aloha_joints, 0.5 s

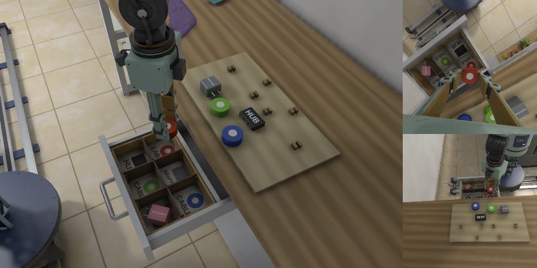R joints 28 44 112 0 22 14, 665 -340 141, 2 -1 -100, 67 74 0, 53. Torso joints 154. Base. Camera 495 -850 755, 30 55 -78, 88 -47 0
[0.491, 0.765, 1.963, -0.001, 0.392, 0.250, 0.30, 0.154, 0.000, 0.000, 0.000]

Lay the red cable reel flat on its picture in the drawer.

[0.488, 0.811, 1.999, 0.004, 0.326, 0.248, 0.28, 0.154, 0.000, 0.000, 0.000]
